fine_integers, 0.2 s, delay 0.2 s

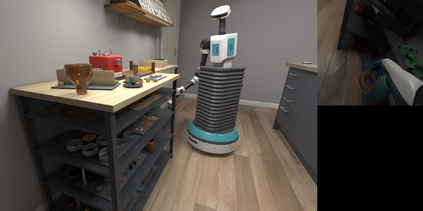R 356 -302 386, -6 -1 -100, 98 17 -6, 52, tips 15 14 124, 24 81 125, 6 80 125, -10 42 56, -22 42 51. Base. Camera 1348 1159 1025, -46 -83 -32, -88 48 2
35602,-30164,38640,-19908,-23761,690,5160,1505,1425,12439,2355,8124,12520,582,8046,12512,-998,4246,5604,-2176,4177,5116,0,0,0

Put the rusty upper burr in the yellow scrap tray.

35553,-30163,42485,-19899,-23764,706,3718,1781,5417,11243,2163,5973,12127,615,5902,11909,-1009,4269,5572,-2127,4134,5154,0,2,0
